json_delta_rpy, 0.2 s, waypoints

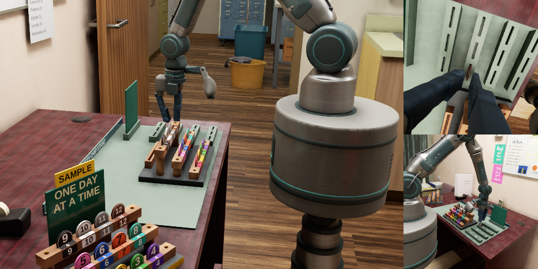R 507 -49 77, 0 0 -100, -99 -15 0, 13. Base. Camera -33 1436 616, 27 -90 -35, -95 -30 3

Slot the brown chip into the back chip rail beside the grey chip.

{"arm": {"position": {"x": 1.0, "y": 0.1, "z": -13.6}, "rotation": {"roll": -0.1, "pitch": 0.0, "yaw": 0.0}}, "base": {"forward": 0.1, "left": -0.2, "turn_left": 0.0}}
